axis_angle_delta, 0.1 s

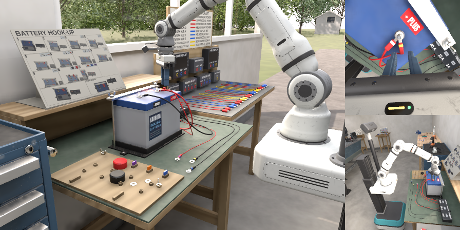R 640 -52 245, 1 0 -100, 78 -62 1, 23. Base. Camera -48 1008 487, 50 -82 -30, -85 -52 1

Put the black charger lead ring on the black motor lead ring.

position: -1.9 1.1 2.2; rotation: 0.00 0.01 1.00 2.0; gripper: 1.7
base: 0.0 0.0 0.0
